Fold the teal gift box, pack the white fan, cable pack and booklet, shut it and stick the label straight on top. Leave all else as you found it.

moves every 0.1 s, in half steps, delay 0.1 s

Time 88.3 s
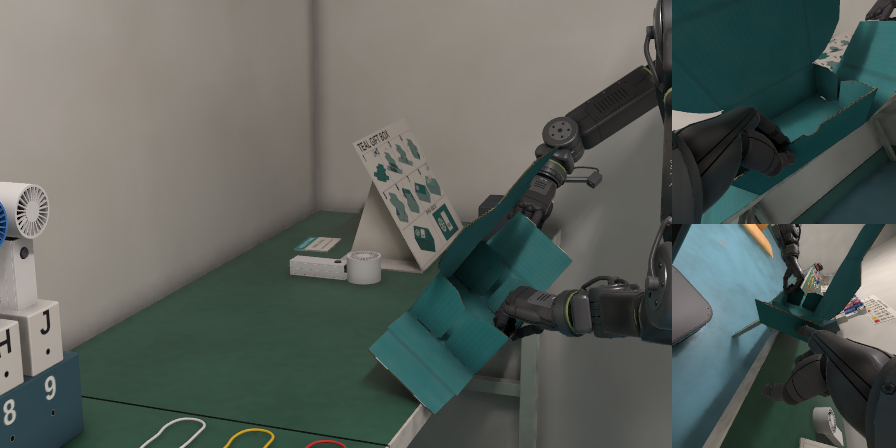C514 R581626706469595504461491408044t519518605i524620582m504530561r492528556l483528552e662543731 L562639627467578553568558456000t513468603i517459604m504460604r489461602l476460592e594591523

R507494405499490546500i498504494
R499498403499490546500i499500501
R495500409501490545500i500495507e544570459
R497500434500494532500i502494508e539558463
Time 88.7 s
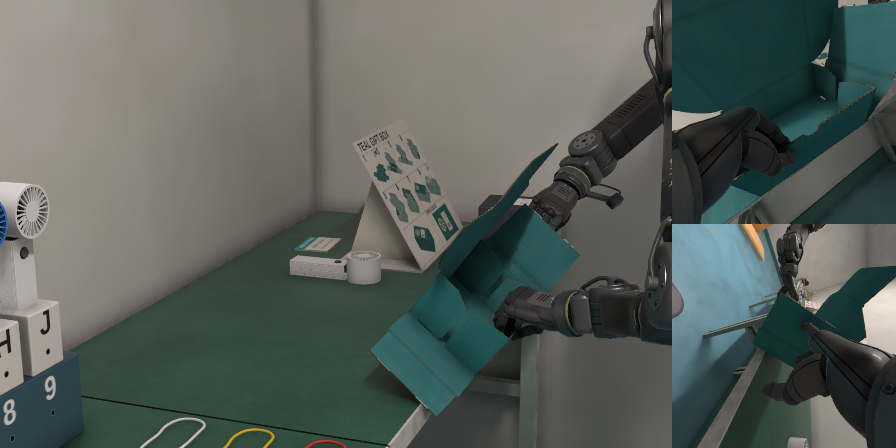C514 R582624691446584500469480407047t519518605i521626574m504530561r492528556l483528552e667545729 L562639627467578553569558456000t513468603i517459604m504460604r490461602l476460592e594591523

R500500463501496519500i503491511
Ri504492509
hold
Ri501500499
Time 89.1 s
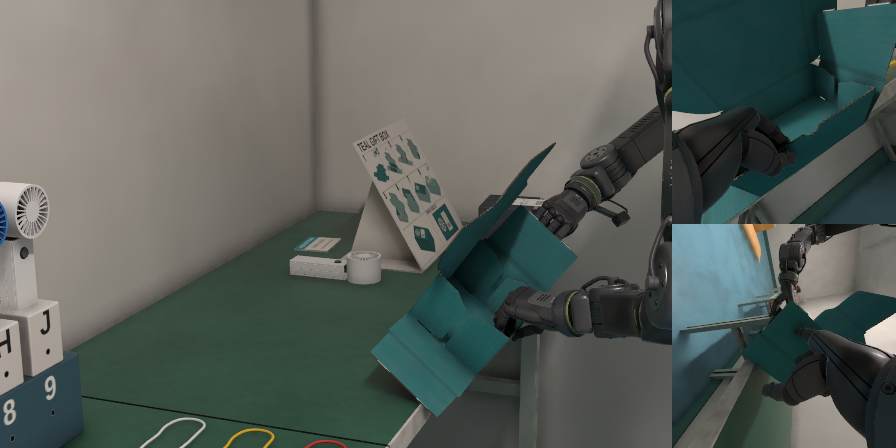C514 R581624683435576499475477406042t519518605i524616587m504530561r492528556l483528552e671552724 L562639627467578553569558456000t513468603i517459604m504460604r490461602l476460592e594590523

Ri497505494
Ri496505494
Rt499494501i496502498m500501505r500500501l501500500
Rt498478500i497498502m500512523r499503514l501500505
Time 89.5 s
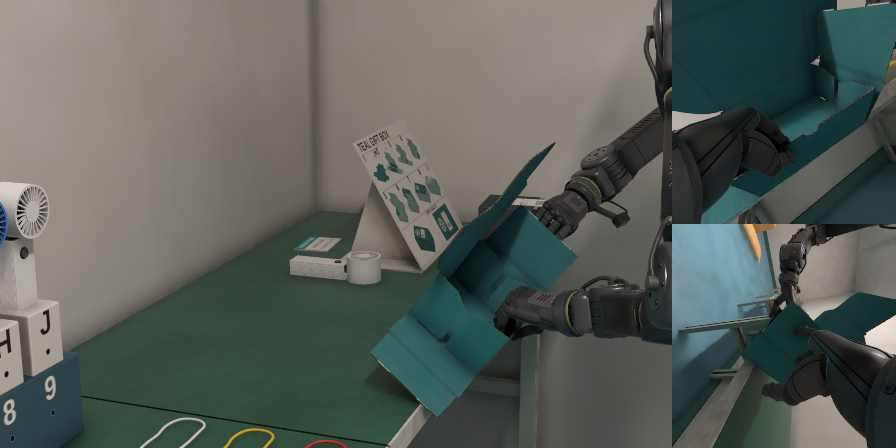C514 R581624683434575499475477406043t519518605i523617584m504530561r492528556l483528552e672552724 L562639627467578553569558456000t513468603i517459604m504460604r490461602l476460592e594590523

Rt495463493i497494505m499541537r497525537l498510526
Rt495462487i497493505m499568527r496561537l493541536
Rt494472484m499568505r497578514l489570515
Rt498485489m499539494r500558495l493566490
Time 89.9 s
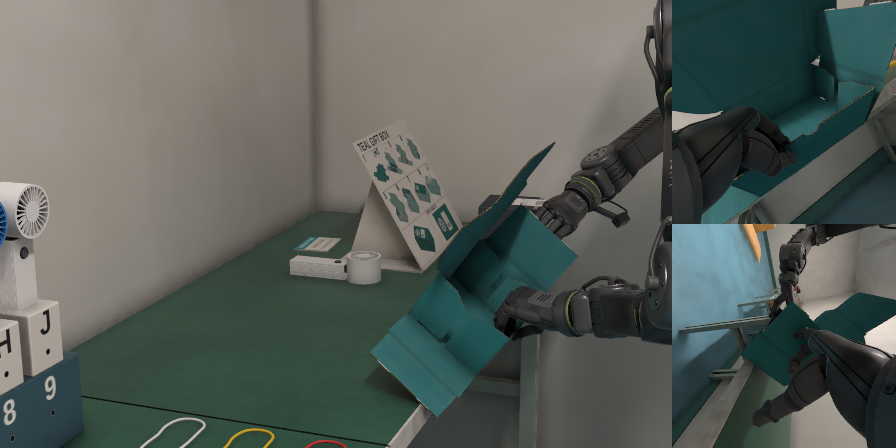C514 R581624683434575499475477406081t515484601i519612589m504568599r490552594l481539580e671552724 L562639627467578553569558456000t513468603i517459604m504460604r490461602l476460592e594590523

Rt500493493m500517492l497537481
Rr501508495l501510491
R498500496t500502502i500496503m500498503r500497503l502497503
R496498484494494502500t500509507i500491507m500491508r500491508l502491509
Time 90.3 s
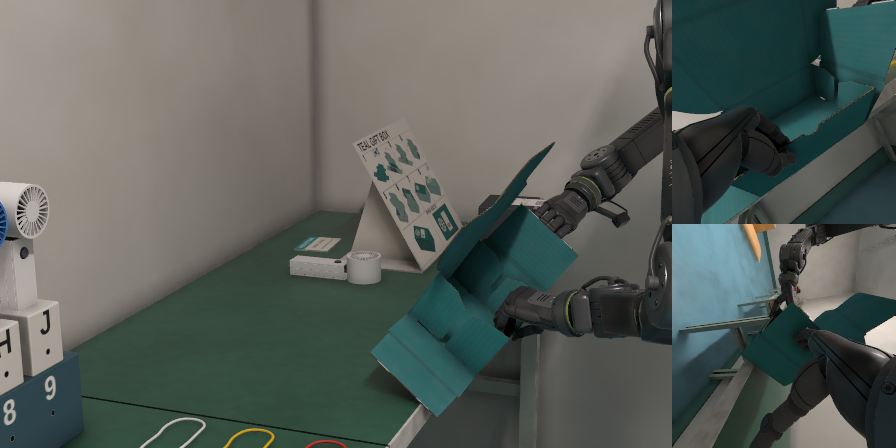C514 R581624683434575499475477406081t513469589i518610590m503610591r489609589l474603572e671552724 L562639627467578553569558456000t513468603i517459604m504460604r490461602l476460592e594590523

R495498472490488506500t500511509i500488509m500488509r500488509l502491508e506532483
R495498461486482508500t500510507i500488508m500487508r500487508l501490508e507546474
R493500455486480508500i500488508m500487507r500486506l501490507e507552469
R492500454485480506500t500504502i500489506m500488505r500488504l500490507e499552470
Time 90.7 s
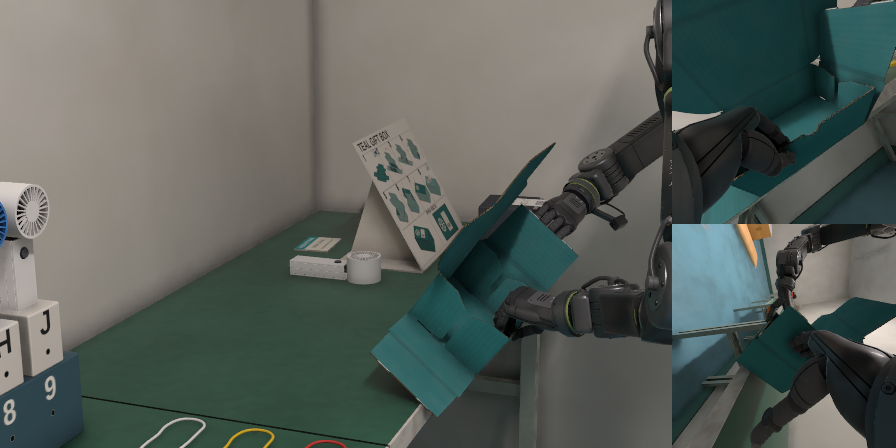C514 R581624680433573492481472406081t513479598i518598599m503598601r489598598l476593582e672556722 L562639627467578553569558456000t513468603i517459604m504460604r490461602l476460592e594590523

R492500454485480506500t500505502i500488504m500489502r500490502l500492505e492546475
R491500456487484505500t500506504i500487502m500489501r500493501l500494503e488538481
R488500460491490504500t500507504i500491500m500495500r500494500
R486500465494494502500t500509503m500495500r500495500l500497501
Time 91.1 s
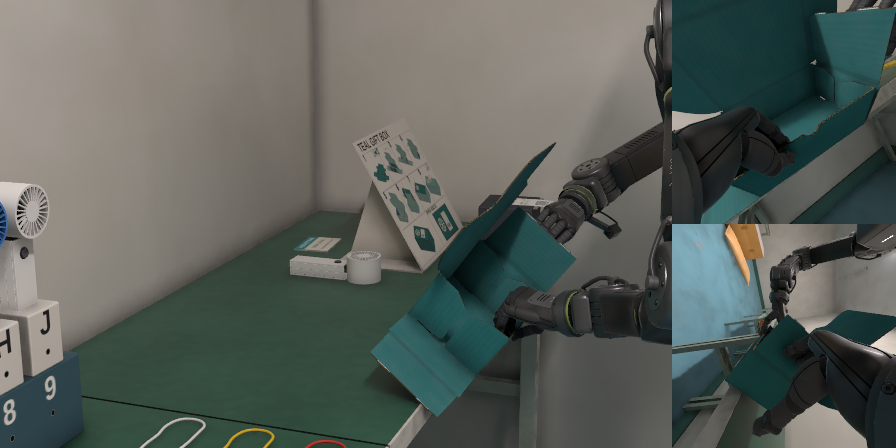C514 R579624672432570479492464407081t513486601i517582607m503583605r490584602l476582589e671564718 L562639627467578553569558456000t513468603i517459604m504460604r490461602l476460592e594590523

R484502466496496502500t500512502m500496500r500495500l500498501
R484504466t500511501i500501500m500499500l500498501
R482504466t500510502i500495500m500497500
R481506469t501524501i500487500m500493500
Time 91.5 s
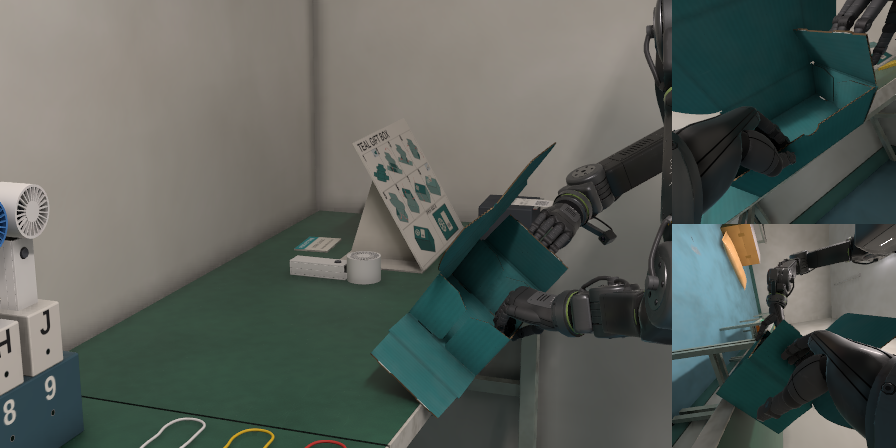C514 R577624667432569475495461408065t513499605i517576605m503577605r490577602l476579590e669567716 L562639627467578553569558456000t513468603i517459604m504460604r490461602l476460592e594590523

R480508472502502499500t502538496i500480499m500489499
R481510473t501529495i500487499m500493499
R479512476504504498500t499482498i500513500m500507500
R479512480509508496500i500520500m500511501
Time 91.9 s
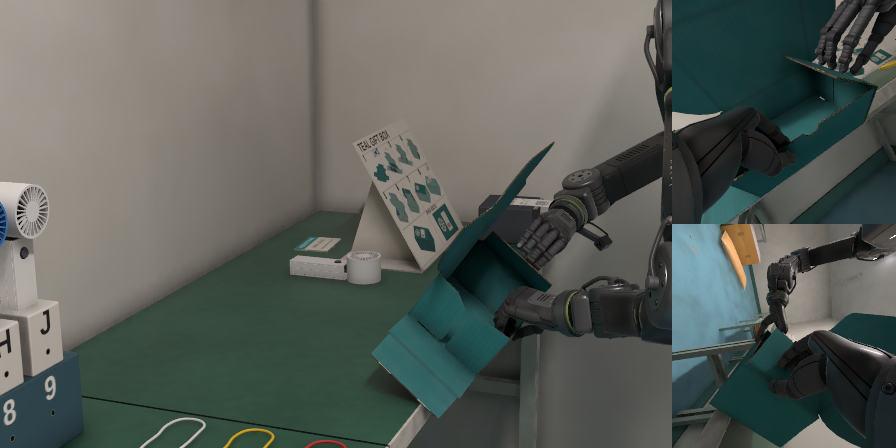C514 R574625662432569475495462408018t514532604i517558605m503567604r490577602l477578590e666571715 L562639627467578553569558456000t513468603i517459604m503460604r490461602l476460592e594590523

R475514486513510495500t499468501i500521499m500508501
R474514489517512493500t500486499i500513498e459488525
R476512495517514493500t500496500i500502500e453478532
R477512496518516491500i500496501e442472537
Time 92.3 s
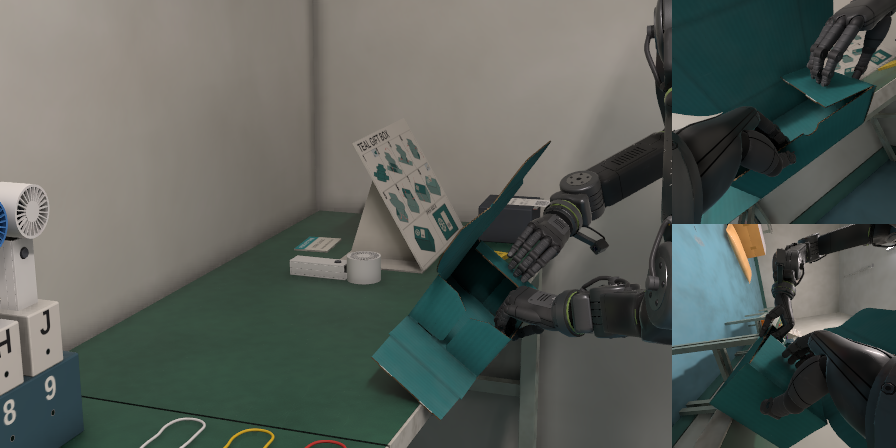C514 R570628660432572483489467406065t513501604i517581604m503577605r490577602l477578590e662571716 L562638627467578553569558456000t513468603i517459604m504460604r490462602l476460592e594590523

R477508496517514493500t500501500e440470537 L499500498t503467480m501513492
Rt500501500e453476528
R490498497504506500500
hold
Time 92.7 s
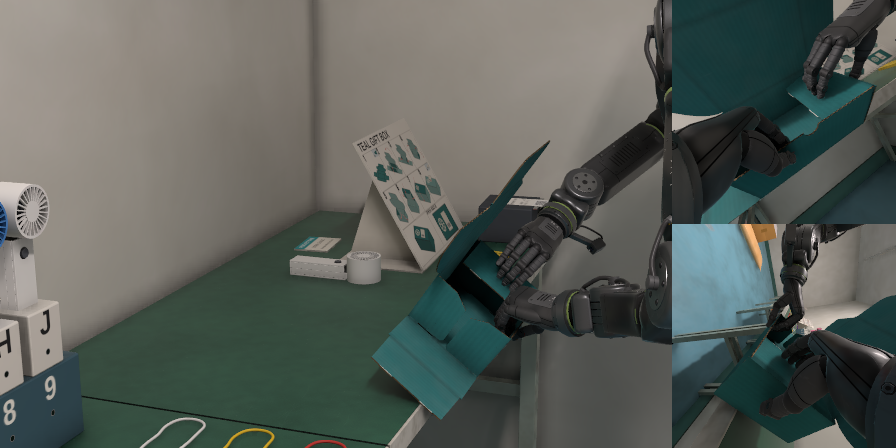C514 R567630660434575494481477405063t513502604i517577605m503577605r490577602l477578590e653567721 L562638627467578553569558456000t513468603i517459604m504460604r490462602l476460592e594590523

hold
Rm500499500
hold
hold
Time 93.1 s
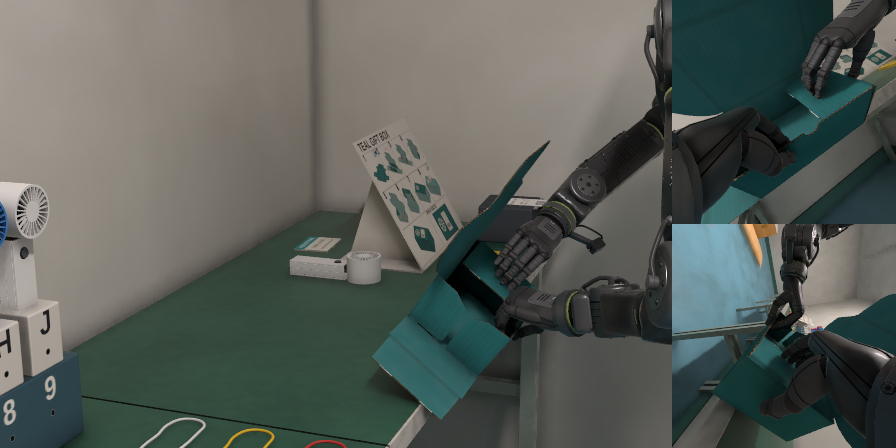C514 R567629659434575495480477405063t513502604i517577605m503577605r490577602l477578590e652567722 L562638627467578553569558456000t513468603i517459604m504460604r490462602l476460592e594590523

R497502499506504498500t500503500i500498500r500497500l500494501e512516487
R496506500511508495500t500505500i500496500m499500500r500495500l500492501 Lm501513491
R493510503517514493500t500505500i500495500m500501500r500495500l500493501
R492512507520518492500t500505500i500501500r500495500l500494500
